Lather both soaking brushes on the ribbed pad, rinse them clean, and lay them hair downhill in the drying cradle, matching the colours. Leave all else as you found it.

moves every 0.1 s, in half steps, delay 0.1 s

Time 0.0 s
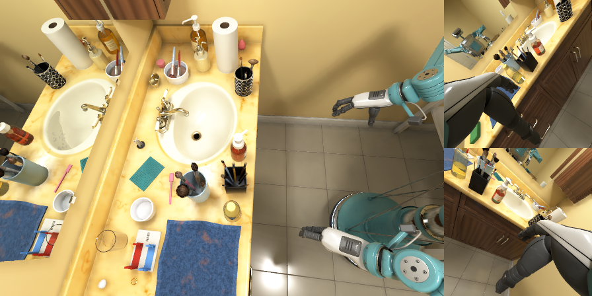C565 R602668351500600500409500541096t515488623i521606624m504606625e677614393 L559666253500600500591500459096t515512623i521394624m504394625e606577188

hold
R500506500 L500506500
R500518500e499522501 L500518500e497520497
R500536500e496540504 L500536500e496538496
R499550501e494554506 L500550500e493552496
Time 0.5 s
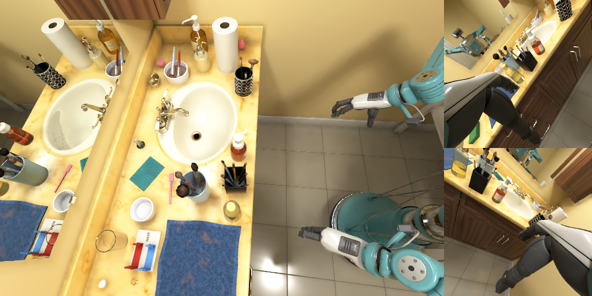C565 R602671351500600500409500541096t515488623i521606624m504606625e676616393 L560669253500600500591500459096t515512623i521394624m504394625e606579188

R499556501e494556506 L497556500e490556496
R500552500e494554506 L499550501500500500500e492554497
R500548500e494552506 L500548500e493550496
R500540500e494548506 L500542500e494546494
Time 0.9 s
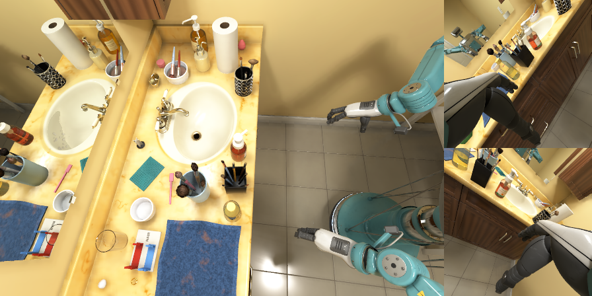C565 R602683351500600500409500541096t515488623i521606624m504606625e675628394 L559681253500600500591500459096t515512623i521394624m504394625e604590187

R500538500e494546506 L500538500e496544493
R500534500e493544507 L500534500e496542493
R501526499e491540508 L501526499e500538492
Re494522506
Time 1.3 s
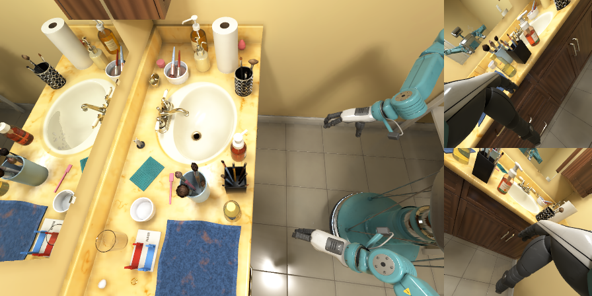C565 R602691351500600500409500541096t515488623i521606624m504606625e674638396 L559689253500600500591500459096t515512623i521394624m504394625e603600185

hold
hold
hold
hold
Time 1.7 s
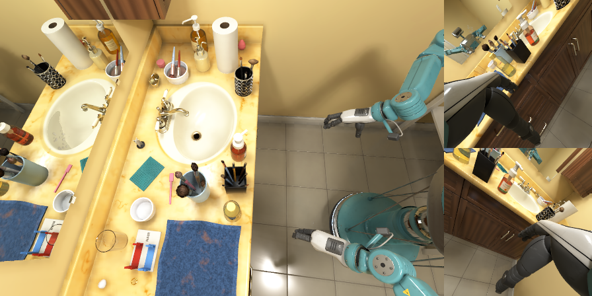C565 R602691351500600500409500541096t515488623i521606624m504606625e673641396 L560689253500600500591500459096t515512623i521394624m504394625e604602184

Rt500502501i500498501m500498500 Lt500498501i500502501m500502500
Rt500507501i500493501m500492500 Lt500493501i500507501m500508500
Rt500511501i500489501m500488500 Lt500489501i500511501m500512500
Rt500512500i500487500m500488500 Lt500488500i500513500m500512500
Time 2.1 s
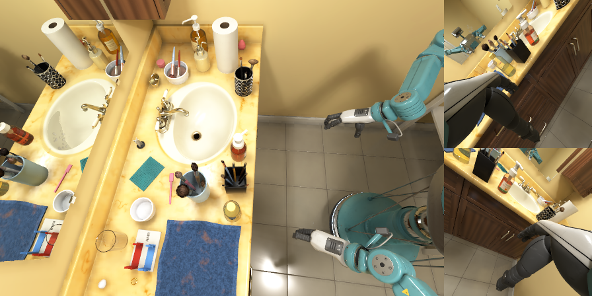C565 R602691351500600500409500541093t515493624i521600626m504601625e673641396 L559689253500600500591500459093t515507624i521400626m504399625e604602185

Rt500512500i500489500m500488500 Lt500488500i500511500m500512500
Rt500512500i500489500m500488500 Lt500488500i500511500m500512500
Rt500514500i500488500m500488500 Lt500486500i500512500m500512500
Rt500513500i500489500m500488500 Lt500487500i500511500m500512500
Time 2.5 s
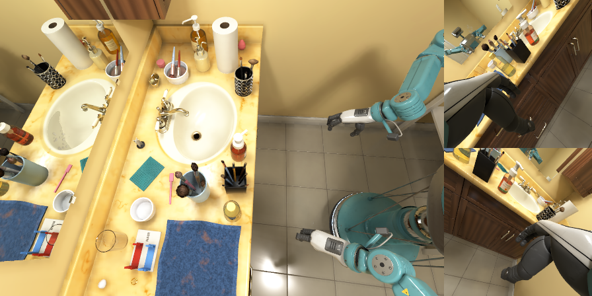C565 R602691351500600500409500541063t515508624i521585626m504586625e673641396 L559689253500600500591500459063t515492624i521415626m504414625e604602185

Rt500511500i500488500m500488500 Lt500489500i500512500m500512500
Rt500509500i500488500m500488500 Lt500491500i500511500m500512500
Rt500509500i500488500m500488500 Lt500492500i500506500m500505500
Rt500509500i500494500m500495500 Lt500498500i500504500m500504500
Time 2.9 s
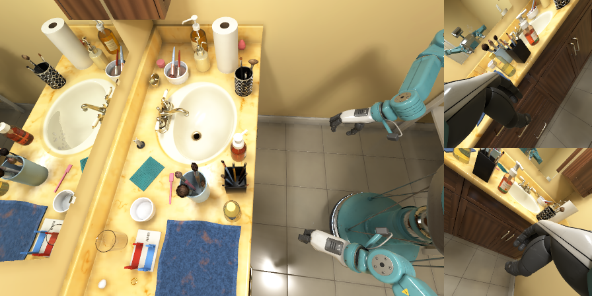C565 R602691351500600500409500541034t515521624i521570626m504571625e673641396 L559689253500600500591500459035t515479624i521429626m504429625e603602185

Rt500503500i500495500m500495500 Lt500497500
Rt500503500i500498500 Lt500497499i500505499m500503499
Ri500497499m500498499 Lt500499500i500501500m500501500
Rt501509498i500494498m500497499 Lt500499500
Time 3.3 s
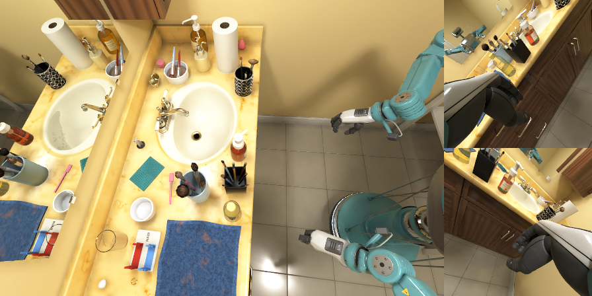C565 R602691351500600500409500541022t515527624i521564626m504564625e673641396 L559689253500600500591500459027t515475624i521433625m504432625e603602185

Rt500501500i500499500m500499500 Li500498500
Rt500505499i500497500m500498500 Li500499500
Rt499498501i500503501m500501501
Rm500501500
hold
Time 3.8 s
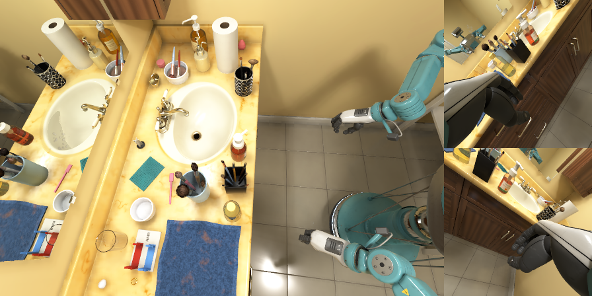C565 R602691351500600500409500541016t515531624i521561625m504563625e673641396 L559689253500600500591500459028t515475624i521432625m504432625e603602185

Rt500499500
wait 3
R503502494496502499500
R506506486489502497500
R507510479482504496500e503496503
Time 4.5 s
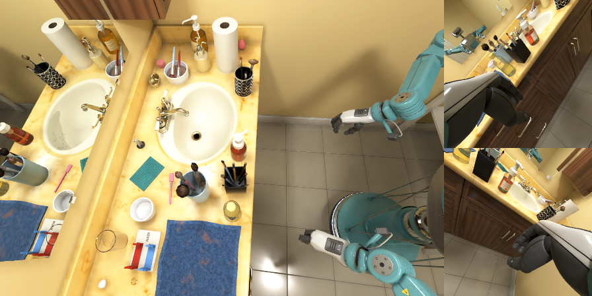C565 R602691350501600498409502542019t515530624i521563625m504564625e673641396 L559689253500600500591500459028t515475624i521432625m504432625e603602185

R513512473475506491500e503490503
R516510465468510490500e504492504
R520508458463512488500e504492504
R522506451458516486500e504492504
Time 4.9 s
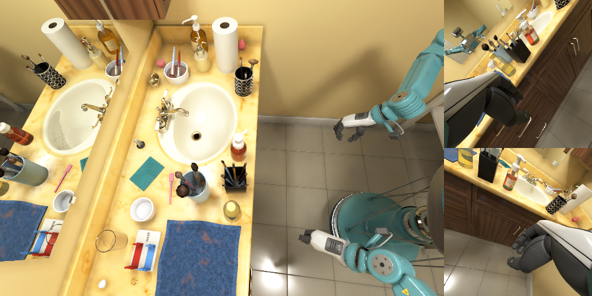C565 R605694343506597477412516545019t515530624i521563625m504564625e674640397 L559689253500600500591500459028t515475624i521432625m504432625e603602185

R523502446452520483500e507492504
R524496442445526478500e507492504
R524488437441532474500e507488507
R522478436438536471500e507490507
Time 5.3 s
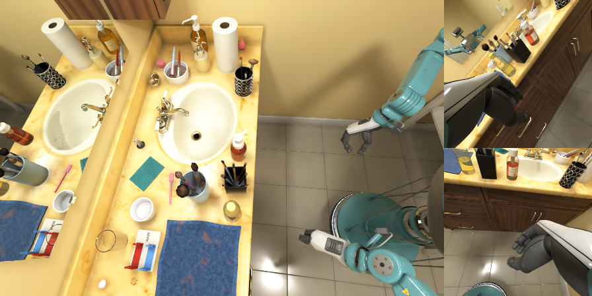C565 R611693329512581442424545547019t515530624i521563625m504564625e675638398 L559689253500600500591500459028t515475624i521432625m504432625e603602185

R517466438434542467500e510490507
R512456441430548463500e510488507
R502446448427554457500e510486507
R490438459427558451500e514490509
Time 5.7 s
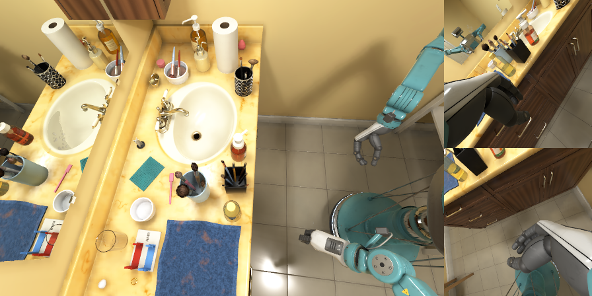C565 R614683315502541409455582535019t515530624i521563625m504564625e677636399 L559689253500600500591500459028t515475624i521432625m504432625e603602185

R478432472425562447500e513490507
R466432486424566443500e514490509
R455434503423570439500e514490509
R445438521421574434500e513486507
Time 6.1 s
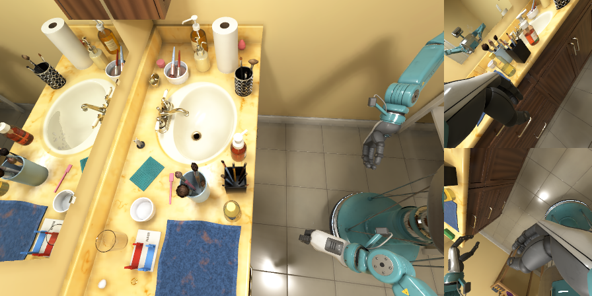C565 R606667310463494407501600493019t515530624i521563625m504564625e679633400 L559689253500600500591500459028t515475624i521432625m504432625e603602185

R436446538421576432500e508482506
R429458553421576432500e507484504
R426470565421578432500e501480501
R427480575423580433500
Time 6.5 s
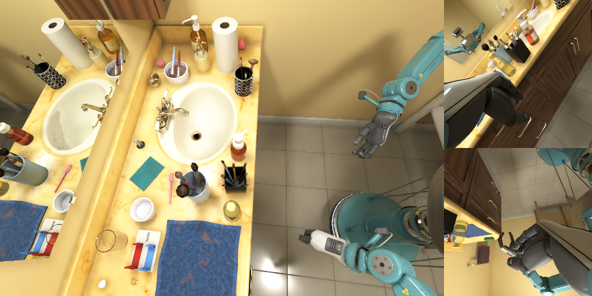C565 R590656320414484452525569432019t515530624i521563625m504564625e681630402 L559689253500600500591500459028t515475624i521432625m504432625e603602185

R430492580425580436500
R436500583427580440500
R447508583431582444500e479464487
R461512583437584447500e480456486
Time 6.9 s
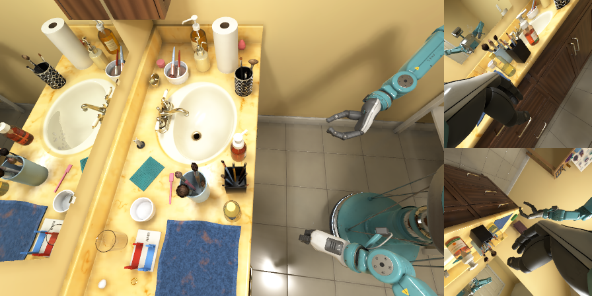C565 R575656340402518510493515401019t515530624i521563625m504564625e679623401 L559689253500600500591500459028t515475624i521432625m504432625e603602185

R474514582442584453500e479448481
R488512579446584460500e478446477
R504510575454584464500e479446476
R515506569459584470500e482448473
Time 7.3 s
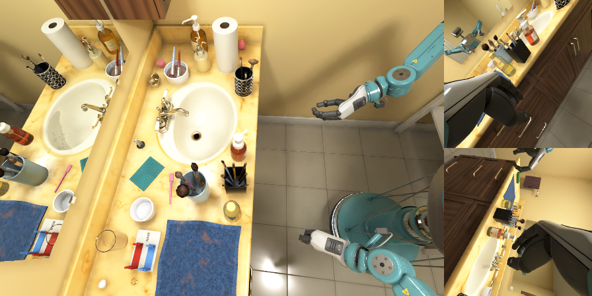C565 R572661359434559546436488424019t515530624i521563625m504564625e674613397 L559689253500600500591500459028t515475624i521432625m504432625e603602185

R525502562465580476500e483448472
R534498557472576480500e487452473
R539494551479572484500e490454473
R542490543483566489500e493460476
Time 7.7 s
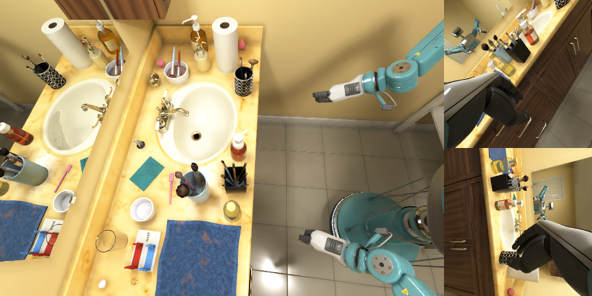C565 R579662372477580555404489475019t515530624i521563625m504564625e671602391 L559689253500600500591500459028t515475624i521432625m504432625e603602185

R542488534486558491500e494464477
R539488529490552493500e494472480
R534486523492544494500e496474482
R531488517494536494500e499478484
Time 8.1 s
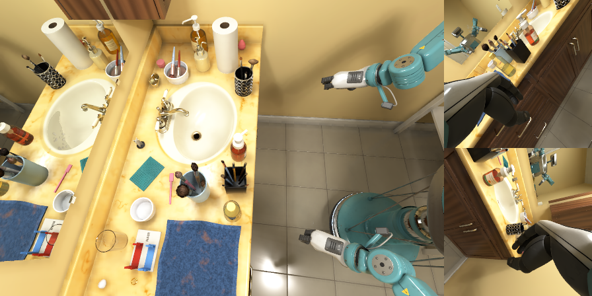C565 R589660379504586551402495517019t515530624i521563625m504564625e670595387 L559689253500600500591500459028t515475624i521432625m504432625e603602185

R524488513497528497500e497482486
R517494509499520499500e499488490
R510496504499512499500
hold
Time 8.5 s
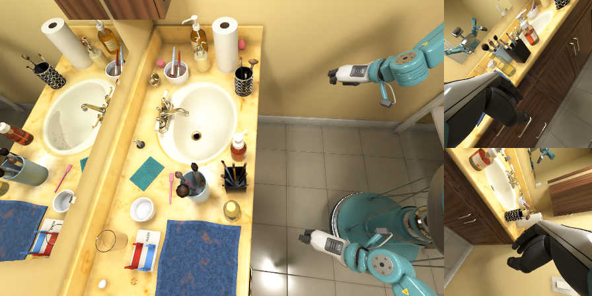C565 R594658382515587547407497536019t515530624i521563625m504564625e670591384 L559689253500600500591500459028t515475624i521432625m504432625e603602185

hold
R500500500
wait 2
L499500499
L497498494499500501500
L494494486497498503500
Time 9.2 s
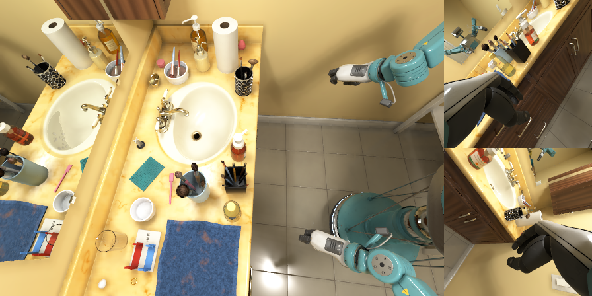C565 R594658382516587547407498536019t515530624i521563625m504564625e670590384 L559689253500600500591500459028t515475624i521432625m504432625e603602185

L490490476497498503500
L487486467494498503500
L486484460493496504500
L488482453493496504500
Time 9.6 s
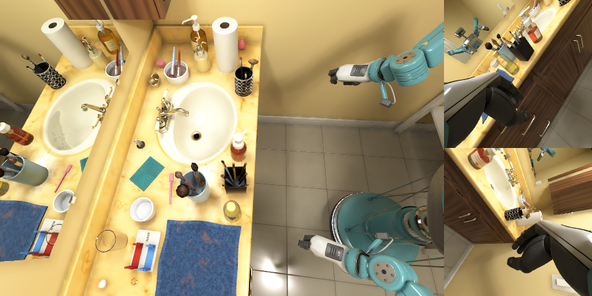C565 R594658382516587547407498536019t515530624i521563625m504564625e670590384 L557687248498600497592501460028t515475624i521432625m504432625e606602182

L488482448491496503500
L488480442491494503500
L490480439491494503500
L495482438492496500500
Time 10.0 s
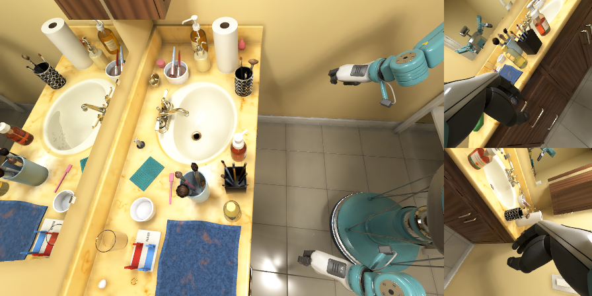C565 R594658382516587546407498536019t515530624i521563625m504564625e670590384 L555683237496600492593501464028t515475624i521432625m504432625e611601175

L498486438492496497500
L500490441493498496500
L505496442494500494500e534530461
L507500448497502491500e533536462
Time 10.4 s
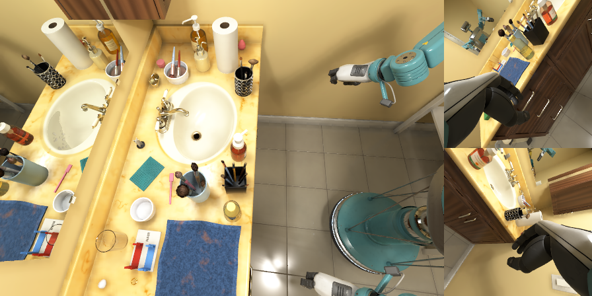C565 R594658382516587546407498536019t515530624i521563625m504564625e670590384 L554680224497599486594498466028t515475624i521432625m504432625e619603167

L510506456501504490500e531538466
L513512468503508489500e527544470
L514518477504512487500e523550475
L514522492509516486500e516552482
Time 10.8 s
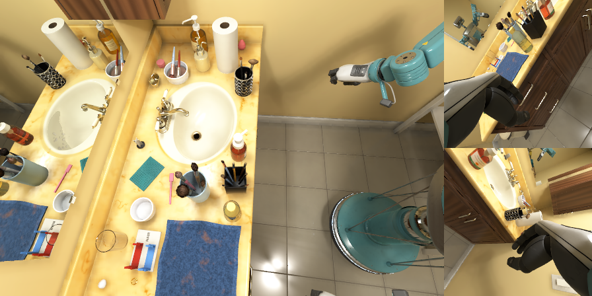C565 R595658382516587546407498536019t515530624i521563625m504564625e670591384 L557681214504599487592492463028t515475624i521432625m504432625e625612160

L514522509511520486500e504558490
Re497496497 L514522526514526489500e499562496
L514520540516532490500
L511516557518538493500
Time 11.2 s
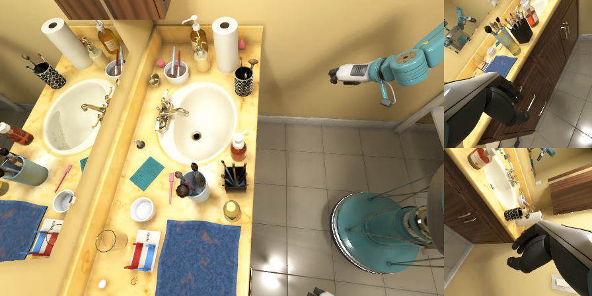C565 R594657382516587547407498536019t515530624i521563625m504564625e670590384 L560686216512599494585487449028t515475624i521432625m504432625e627624157

L508510568520542494500e476554518
L509500578518546499500e469546525
L509490586520550503500e463538531
L509486592520552506500e456530538
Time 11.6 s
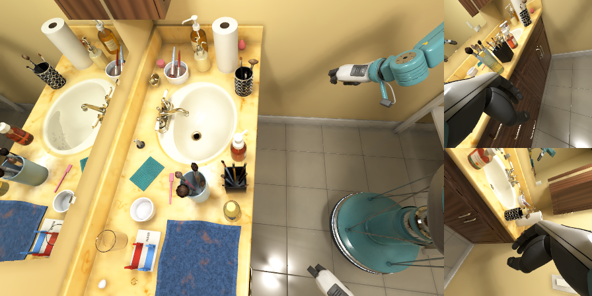C565 R594658382516587547407498536019t515530624i521563625m504564625e670590384 L562688230515599503564493424028t515475624i521432625m504432625e622636161

L508476593517554509500e450518544
L511468593515554513500e450510546
L514462591515554516500e452500548
L514460585515554518500e453492549
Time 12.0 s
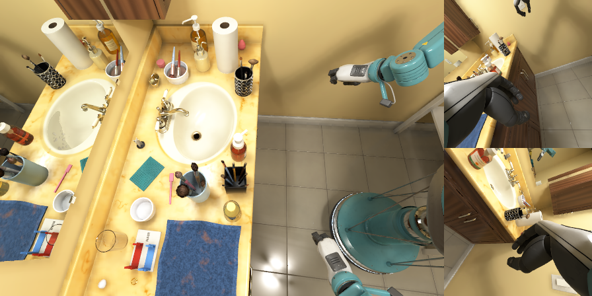C565 R594658382516587547407498536019t515530624i521563625m504564625e670590384 L564683250512599511530507405028t515475624i521432625m504432625e612641170

L512456581515552518500e454484551
L514454576513550518500e459476549
L515452569510546521500e462470549
L515452561508544523500e467466546
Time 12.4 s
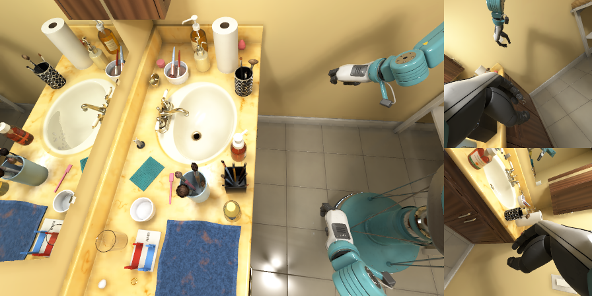C565 R594658382516587547407498536019t515530624i521563625m504564625e670590384 L567674268504598518490518402028t515475624i521432625m504432625e602637180

L515454555507542521500e473462541
L514456548506538520500e476460541
L512460541506534520500e480460537
L510462535506530517500e486460531
